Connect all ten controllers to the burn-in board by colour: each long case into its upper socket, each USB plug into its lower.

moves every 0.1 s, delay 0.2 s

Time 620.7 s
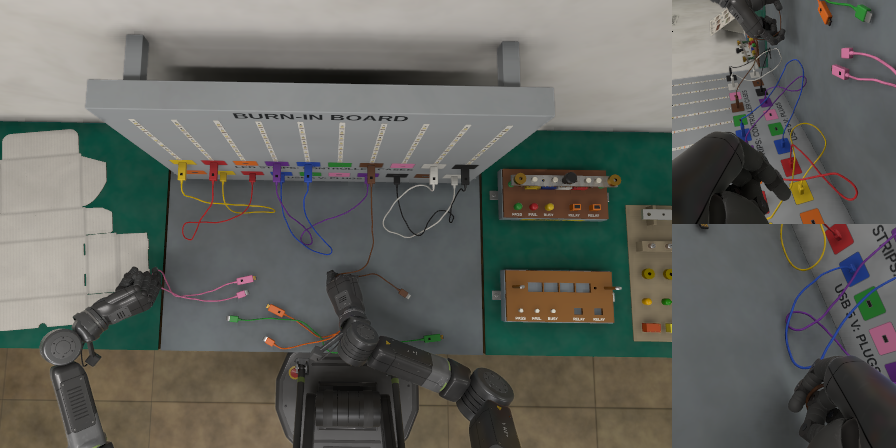C582 R512816245522597513451500587030t516516609i516579610m506544574r490540566l479539560e587780188 L398782255501559581400501501017t515476624i515431625m506457574r490460566l479461560e397756146

Ri500505502
Ri500502501
Rt500499500i500502500
R501499501
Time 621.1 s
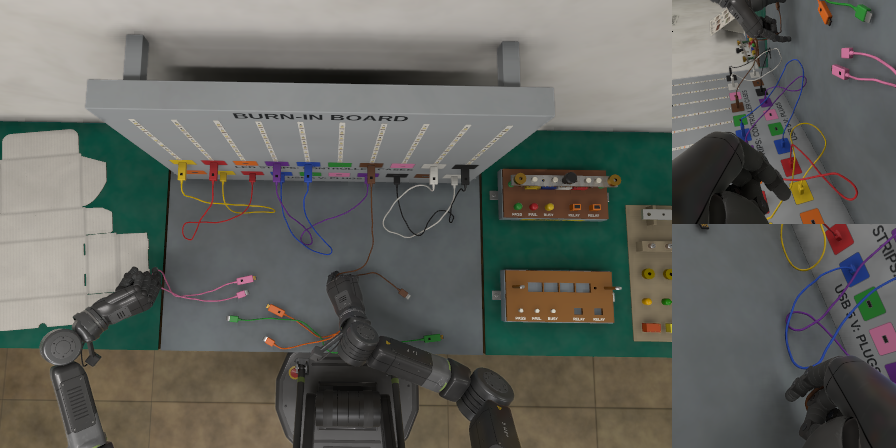C582 R512816245522597513451500587057t515498624i515596625m506544574r490540566l479539560e587779189 L398782255501559581400501501017t515476624i515431625m506457574r490460566l479461560e397756146

R503496502
R505492503
R507487505
R507484506
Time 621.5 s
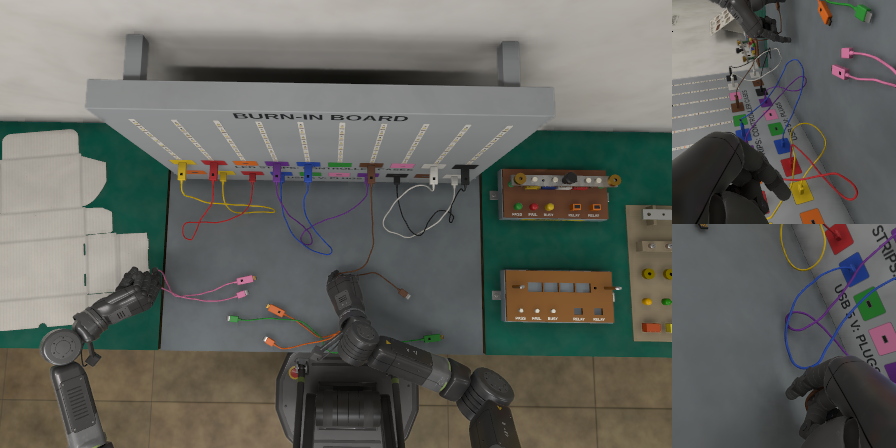C582 R512815245522597513451500587058t515497624i515597625m506544574r490540566l479539560e587779189 L398782255501559581400501501017t515476624i515431625m506457574r490460566l479461560e397756146

R509482507i500499500
R510480507
R510480508
R509483507
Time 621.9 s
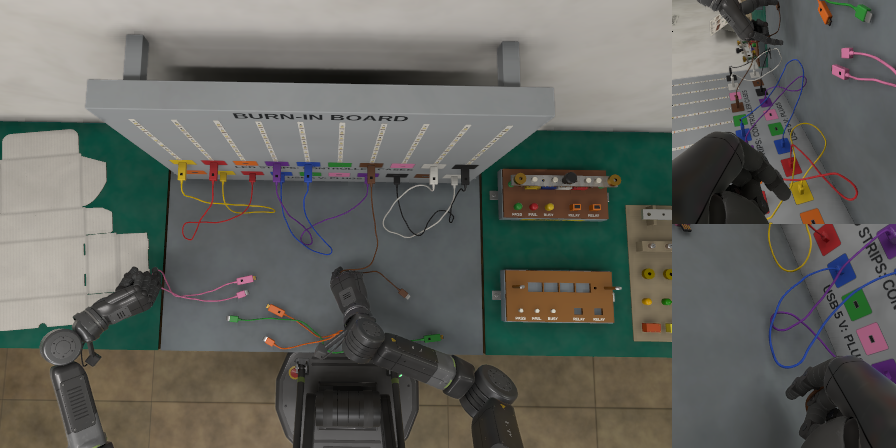C582 R515810247522597513451500587058t515497624i515597625m506544574r490540566l479539560e588778191 L398782255501559581400501501017t515476624i515431625m506457574r490460566l479461560e397756146

R506489504
hold
hold
hold
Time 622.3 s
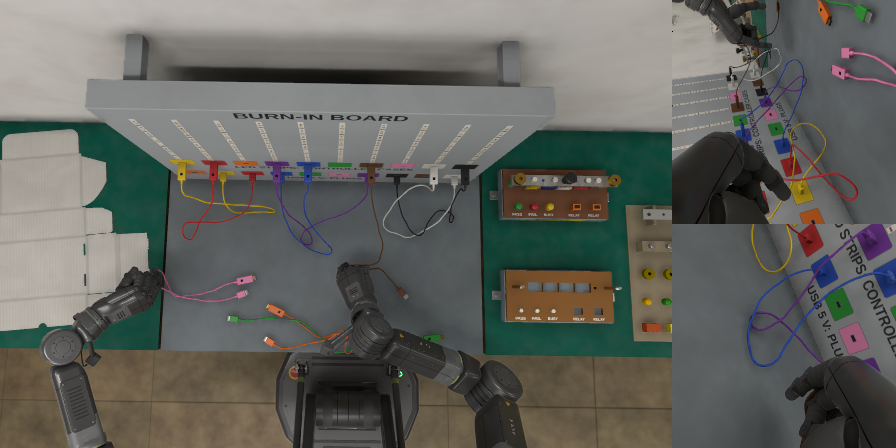C582 R518803250522597513451500587058t515497624i515596625m506544574r490540566l479539560e590776193 L398782255501559581400501501017t515476624i515431625m506457574r490460566l479461560e397756146

Ri499501500
R499500499
R495503495499500501500
R491505490499500502500
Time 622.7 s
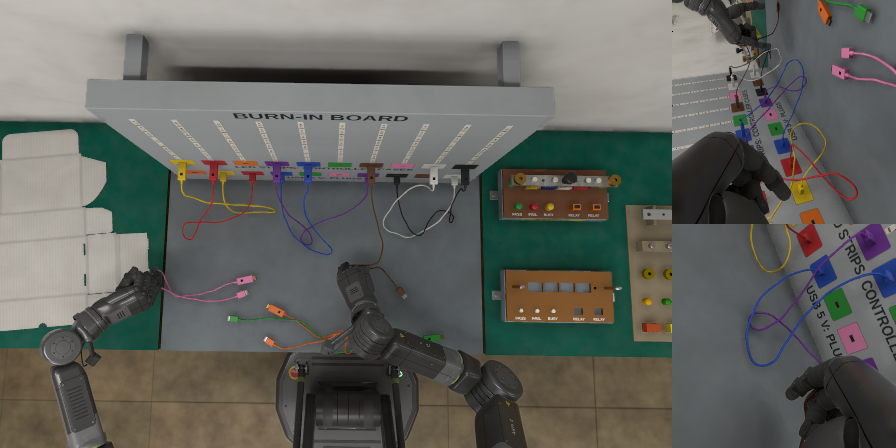C582 R518803250522597513451500587058t515497624i515597625m506544574r490540566l479539560e590776193 L398782255501559581400501501017t515476624i515431625m506457574r490460566l479461560e397756146

R487507485498500504500i500499500m499500500
R484509481497500505500
R481511478496500506500
R479511477496500507500e491507489
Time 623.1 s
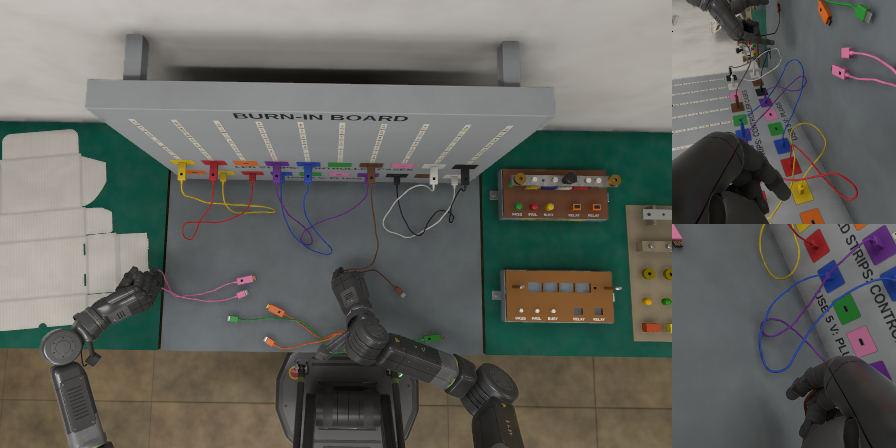C582 R514805245519598511451500587058t515497624i515597625m506544574r490540566l479539560e588778191 L398782255501559581400501501017t515476624i515431625m506457574r490460566l479461560e397756146

R481510479497500507500
R483509481497500505500m501500500
R486508484498500504500
R489506488
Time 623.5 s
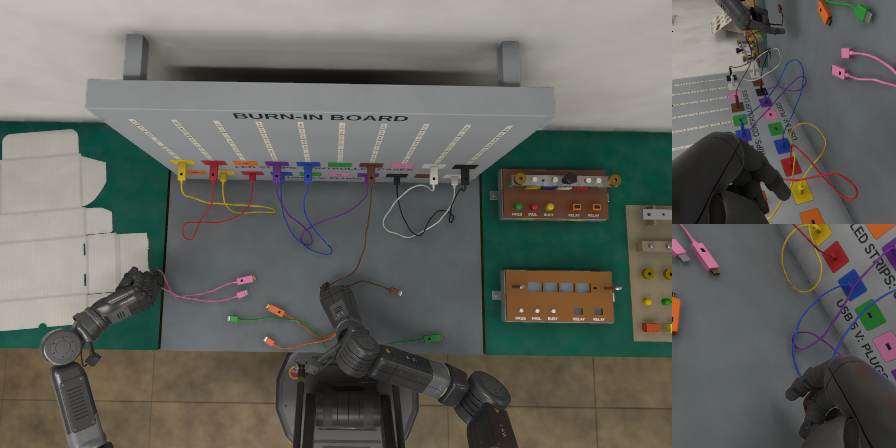C582 R506810236511599506451500587058t515497624i515596626m505544574r490540566l479539560e585781187 L398782255501559581400501501017t515476624i515431625m506457574r490460566l479461560e397756146

R495504494
R499501498
R501500500499500501500
hold
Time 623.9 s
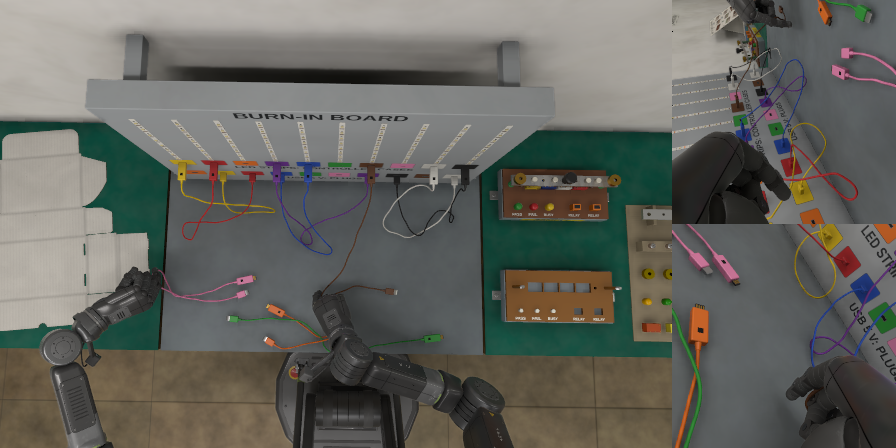C582 R501812232508600505451500587058t515497624i515597625m506544574r490540566l479539560e583782183 L398782255501559581400501501017t515476624i515431625m506457574r490460566l479461560e397756146

Rm500500499
Ri504502500
Ri507514496
Ri507514496
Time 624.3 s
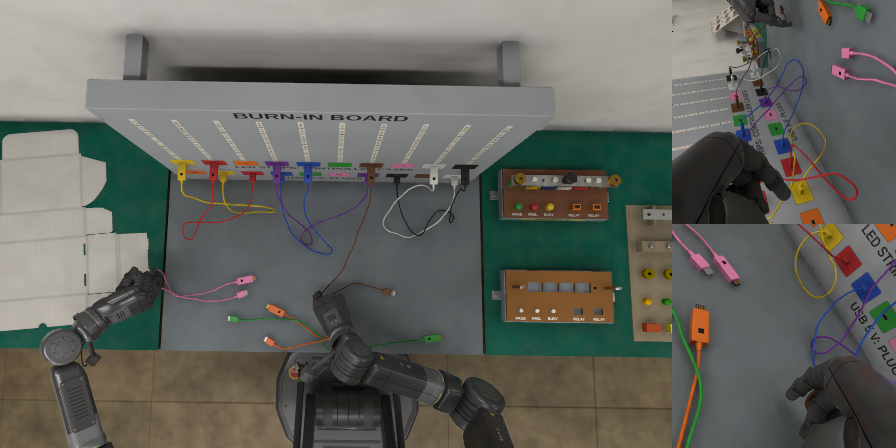C582 R501812232507600504451500587058t515497624i515597625m506544574r490540566l479539560e583782183 L398782255501559581400501501017t515476624i515431625m506457574r490460566l479461560e397756146

Ri506513495
Ri504512495
Ri502512494
Ri501510494
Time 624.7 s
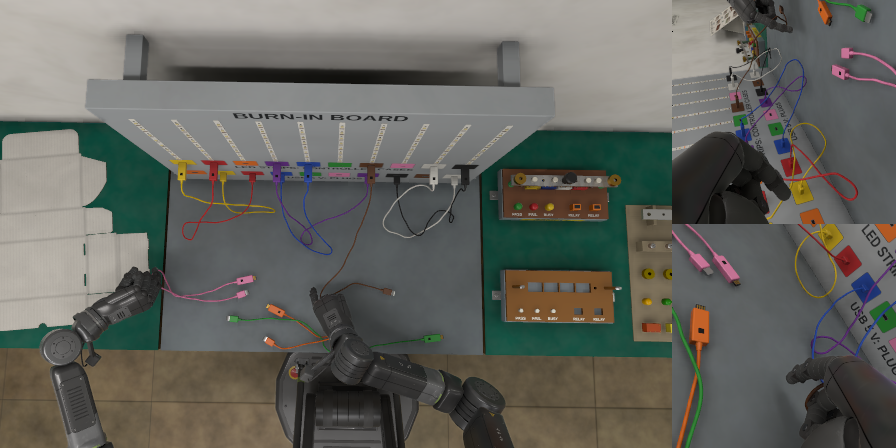C582 R502812232507600504451500587067t515497624i524615620m506544574r490540566l479539560e583782183 L398782255501559581400501501017t515476624i515431625m506457574r490460566l479461560e397756146

Ri500507495
Ri501508494
Ri501509493
Ri501509492
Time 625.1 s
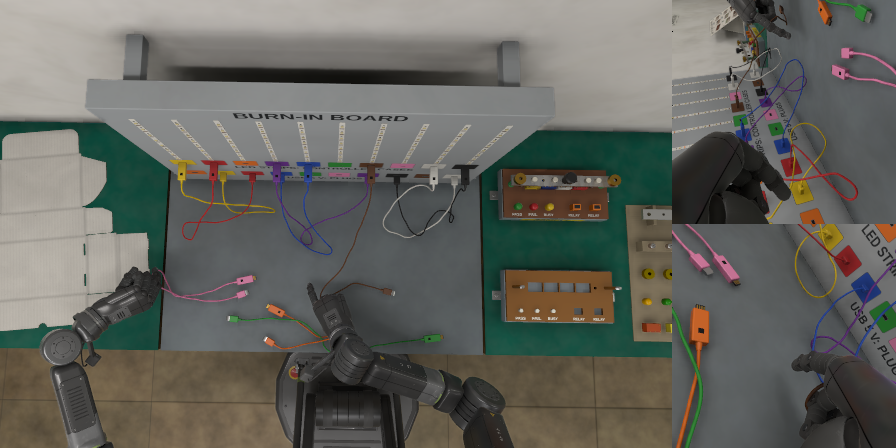C582 R502812232507600504451500587072t515497624i525625614m506544574r490540566l479539560e583782183 L398782255501559581400501501017t515476624i515431625m506457574r490460566l479461560e397756146

Ri501509492
Ri501509491
Ri501508492
R501497500
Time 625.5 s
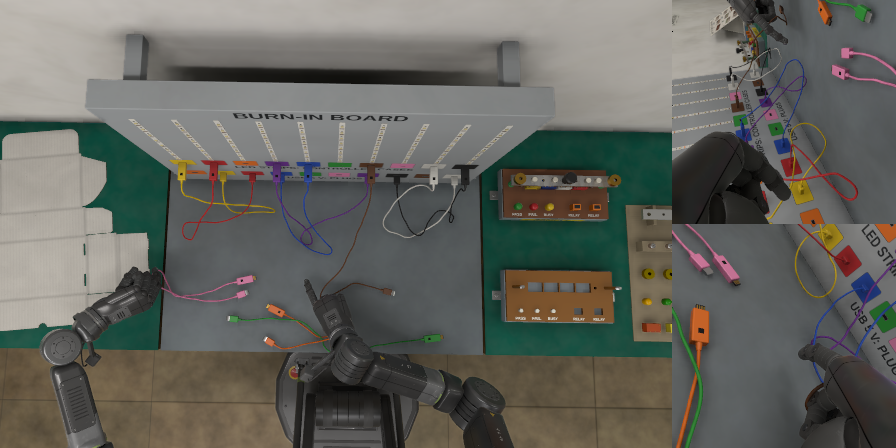C582 R502812232507600504451500587078t515497624i526637604m506544574r490540566l479539560e583782183 L398782255501559581400501501017t515476624i515431625m506457574r490460566l479461560e397756146

R503490499501501499500
R505482499501502498500
R506475498501503498500
R507471497501504497500
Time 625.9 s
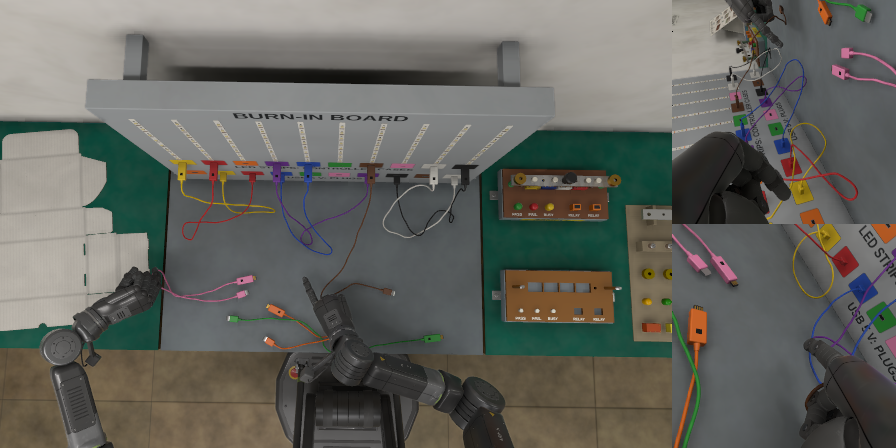C582 R502809232509600505452500588081t515497624i527643597m506544574r490540566l479539560e583782184 L398782255501559581400501501017t515476624i515431625m506457574r490460566l479461560e397756146

R508467496502504496500
R508466497502504496500
R508469497502504496500
R506476498e491495511
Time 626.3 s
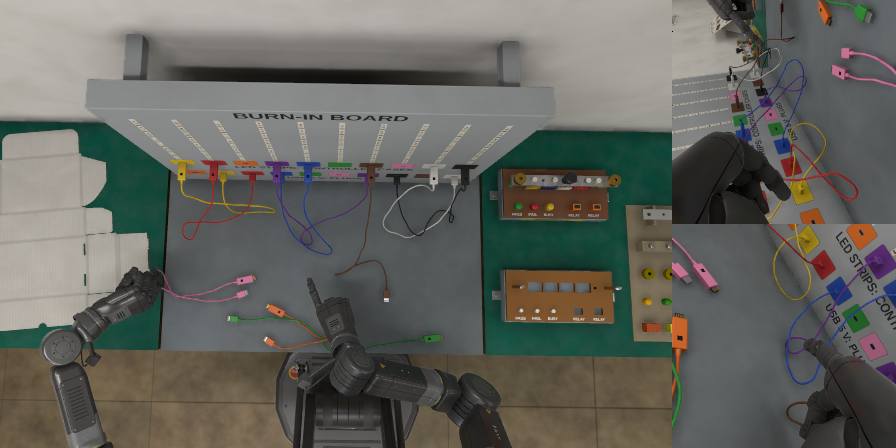C582 R505799231513599506456500590081t515497624i527643597m506544573r490540566l479539560e580782185 L398782255501559581400501501017t515476624i515431625m506457574r490460566l479461560e397756146

R504487499
hold
hold
hold
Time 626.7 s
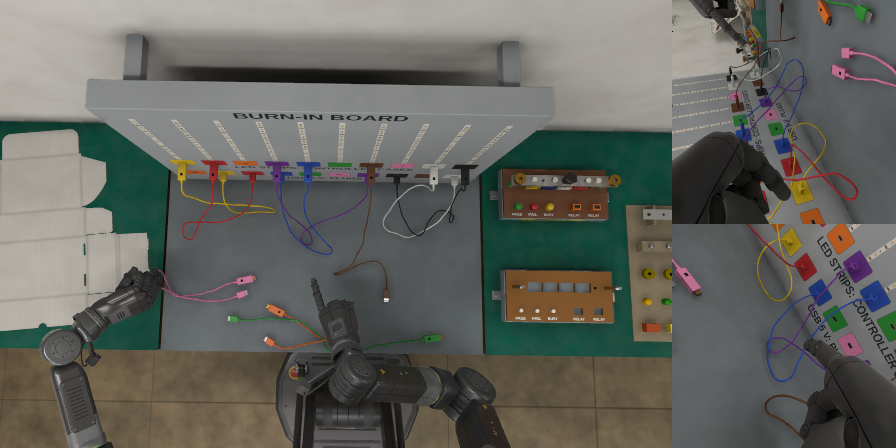C582 R507791230516599507458500591081t515497624i527643597m506544573r490540566l479539560e578780189 L398782255501559581400501501017t515476624i515431625m506457574r490460566l479461560e397756146

hold
hold
R501499501
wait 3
Rt500498501i493483516m500500501
Rt500492499i490462527
Rt500492499i490466523
hold
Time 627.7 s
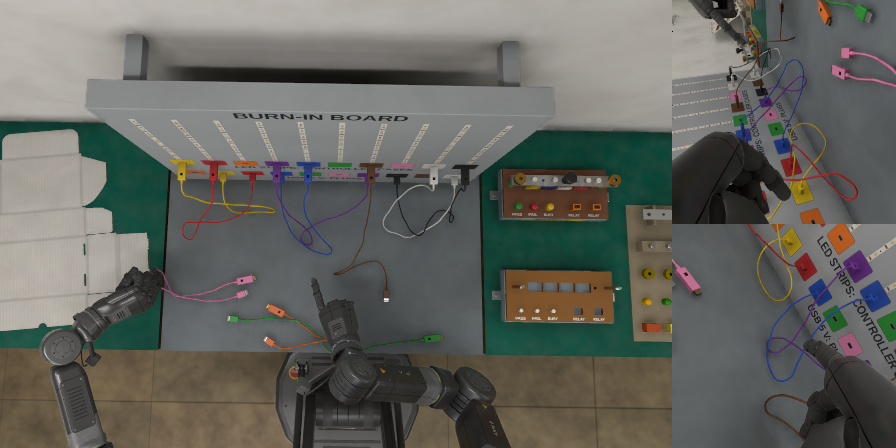C582 R507791230516598507458500591081t515496625i525640601m506544574r490540566l479539560e578780189 L398782255501559581400501501017t515476624i515431625m506457574r490460566l479461560e397756146

hold
hold
hold
hold
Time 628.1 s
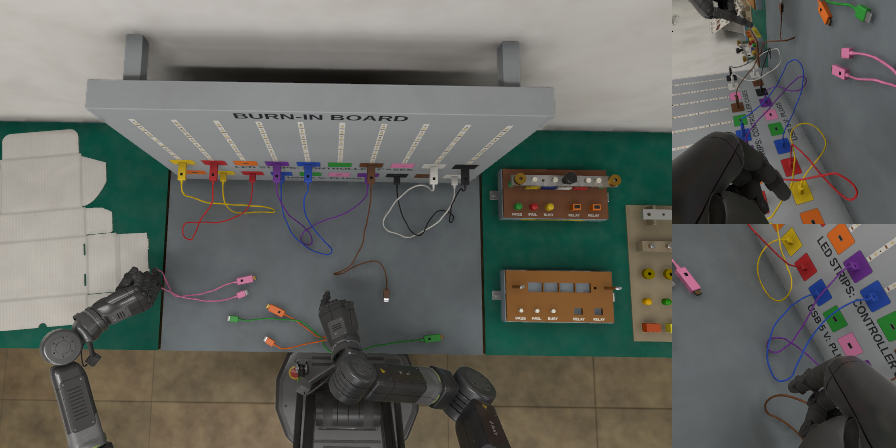C582 R507791230516598507458500591070t515488623i515604624m506544574r490540566l479539560e578780189 L398782255501559581400501501017t515476624i515431625m506457574r490460566l479461560e397756146

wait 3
R508504503500496500500t500509501i500495501
R516508506499491501500t500515501i500490501
R522512509499486502500t500514499i500488501
R524513510498483503500t500511494i500492499
R523512509498482503500t500511486i500491490
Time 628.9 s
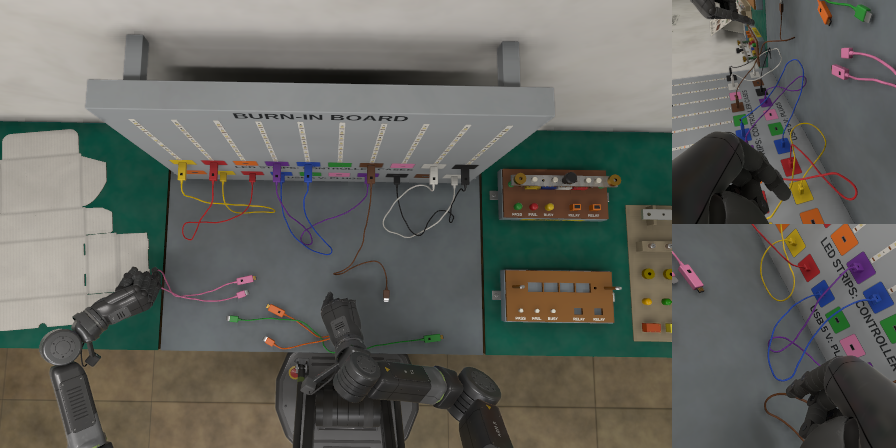C582 R509792231515599508454500589059t515497624i515598626m506544574r490540566l479539560e582780189 L398782255501559581400501501017t515476624i515431625m506457574r490460566l479461560e397756146

R521511508498481503500t501511485i500490485
R519510508498481502500t501509489i501490484
R519510508498481502500t501511494i501491490
R519510508497481502500i501490496
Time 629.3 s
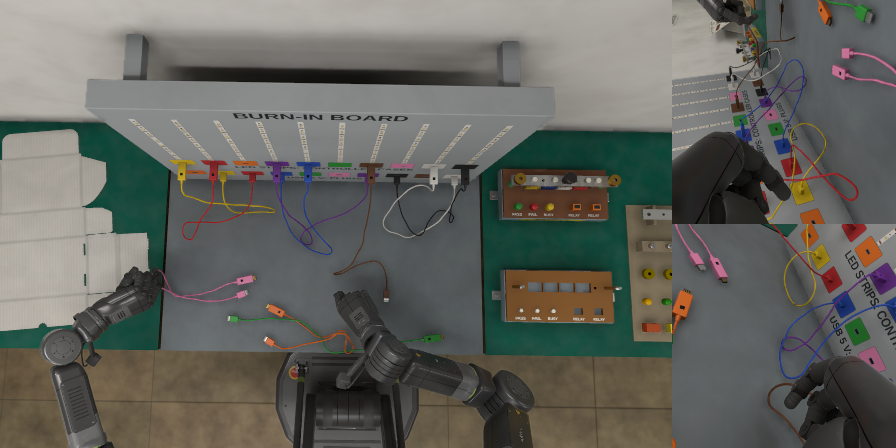C582 R517797234510599508434500575035t516513612i516582617m506544574r490540566l479539560e598777187 L399782255501559581400501501017t515476624i515431625m506457574r490460566l479461560e397756146

R519510507497480503500i500494499
R519510508497480502500t500501500i501496500
R519510507497481502500i500498500
R518511507497481502500
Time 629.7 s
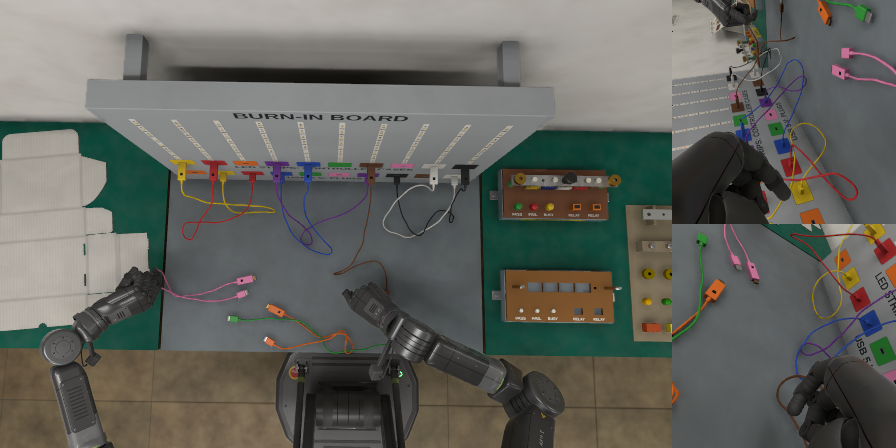C582 R524801237505600507416501555019t517523606i517571607m506544574r490540566l479539560e611771188 L398782255501559581400501501017t515476624i515431625m506457574r490460566l479461560e397756146

R518512507497481502500i500499500
R519514508497481501500t500504499i501495499m500500498r500500498l500500499
R519516508497481501500t500501500i500499500m499500500r500500499l499500500
R517519507497483501500t500501500i500501500m500500501r500500501
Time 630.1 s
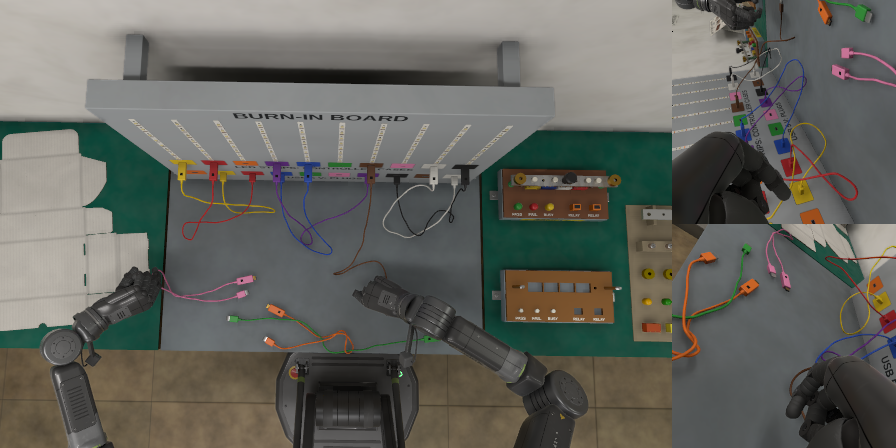C582 R531806240502600504405500531018t517523606i517569607m506544574r490540566l479539560e619764191 L398782255501559581400501501017t515476624i515431625m506457574r490460566l479461560e397756146

R513520505498486501500m500500501r500500501
R508520502498490500500l501500500
R503518500499494500500
R501511500
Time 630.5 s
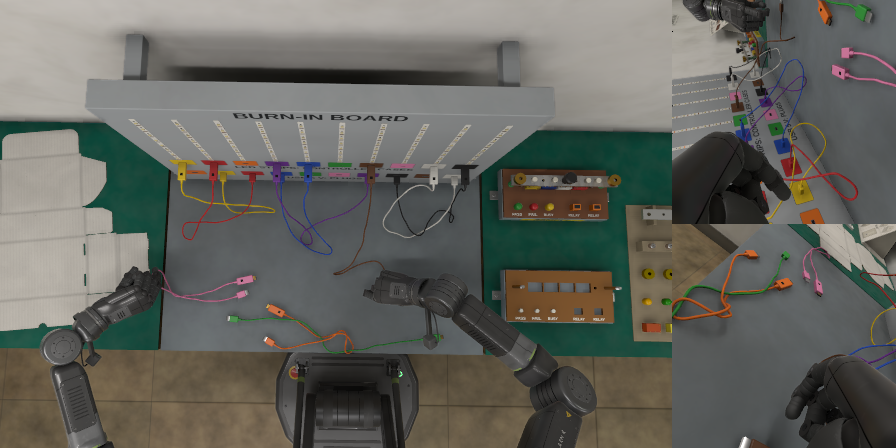C582 R537813243500600501400500509016t517525606i517568607m506544574r490540566l478539560e620761193 L398782255501559581400501501017t515476624i515431625m506457574r490460566l479461560e397756146

hold
R501500500
hold
hold
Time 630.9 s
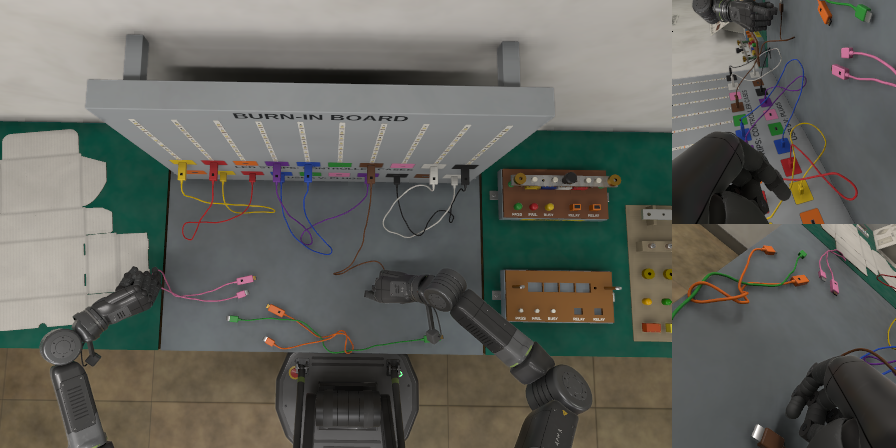C582 R538818243500600500400500504016t517525606i517569607m506544574r490540566l479539559e619762193 L398782255501559581400501501017t515476624i515431625m506457574r490460566l479461560e397756146

R501506500t500501500i500499500
R501513500t501505499i501495499m500500498r500500498l500500499
R501516500t500502500i500499500m500500499r500500499l499500500
R501512500t501506498i501495498m500500498r500500498l500500499
R501506500t500499501i499501501m500500501r500500501l500500501
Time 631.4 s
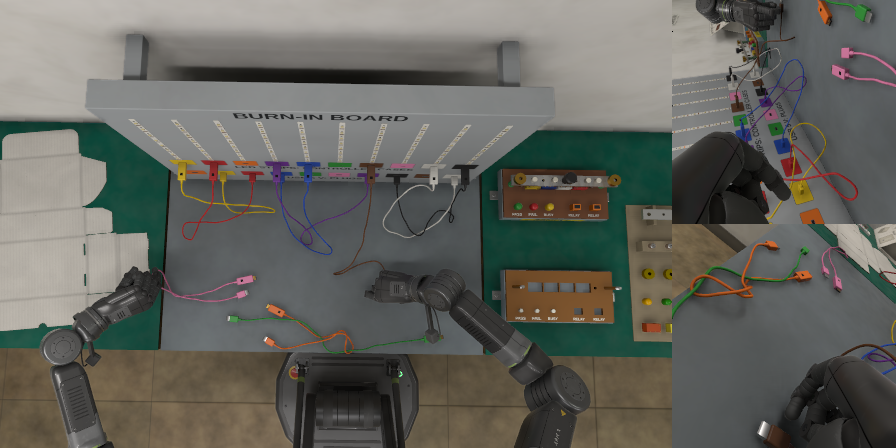C582 R538821243500600500400500504012t517528606i518566607m506544573r490540565l479539559e618763193 L398782255501559581400501501017t515476624i515431625m506457574r490460566l479461560e397756146

R501502500
hold
Ri500501500
Rt500499500
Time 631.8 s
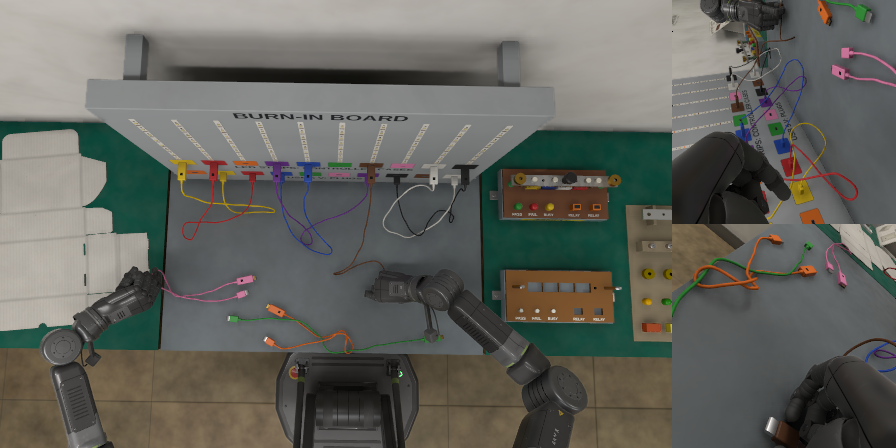C582 R538824243500600500400500504012t517528606i517566607m506543574r490540566l478539560e617764193 L398782255501559581400501501017t515476624i515431625m506457574r490460566l479461560e397756146

Rt500505500i500495501
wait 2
Ri501495500
Rt500501500i501494500
Rt500497499i500499499
